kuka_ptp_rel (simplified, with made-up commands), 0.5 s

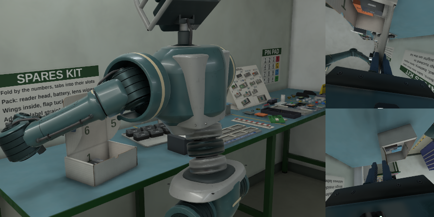R joints 56 55 -52 92 -73 75 -58, 494 -208 991, 6 67 -74, -100 8 -1, 15. L joints 58 42 -69 84 138 -55 99, 498 55 984, -4 -95 -31, 100 -4 -1, 8. Torso joints 424. Base. Camera -517 907 1346, 56 -80 -22, -82 -57 -2

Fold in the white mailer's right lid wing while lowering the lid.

R: PTP_REL {A1 -1.83, A2 6.29, A3 -3.19, A4 16.93, A5 -6.35, A6 -12.09, A7 18.39}
R: GRIP(15.5)
L: PTP_REL {A1 0.05, A2 0.03, A3 0.02, A4 0.02, A5 0.02, A6 -0.03, A7 0.05}
L: GRIP(1.2)
